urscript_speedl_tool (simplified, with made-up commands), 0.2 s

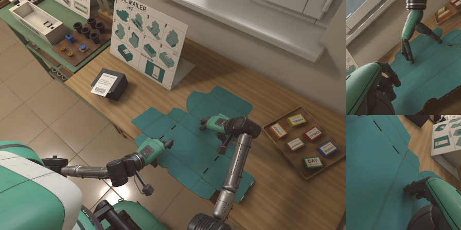R 82 854 397, -1 100 2, -72 -2 69, 96, tips 15 -12 123, 21 106 124, 3 107 125, -13 107 122, -28 104 102. L -104 813 314, 24 94 25, -63 35 -69, 30, tips 16 -15 107, 16 -77 108, 6 -44 75, -10 -40 66, -21 -39 59. Base. Camera 870, -8 86 51, 100 9 0

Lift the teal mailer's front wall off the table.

right: speedl(in_tool([0.000, 0.000, 0.000, 0.00, 0.00, 0.00]), a=5)
right: rq_move(0)
right: set_thumb([0.000, 0.000, 0.000])
right: set_index([0.000, 0.000, 0.000])
right: set_middle([0.000, 0.000, 0.000])
right: set_ring([0.000, 0.000, 0.000])
right: set_little([0.000, 0.000, 0.000])
left: speedl(in_tool([-0.008, -0.157, -0.125, 0.19, -0.01, 0.01]), a=5)
left: rq_move(176)
left: set_thumb([0.000, 0.000, 0.000])
left: set_index([0.000, 0.000, 0.000])
left: set_middle([0.000, 0.000, 0.000])
left: set_ring([0.000, 0.000, 0.000])
left: set_little([0.000, 0.000, 0.000])
set_base([0.000, 0.000, 0.00])
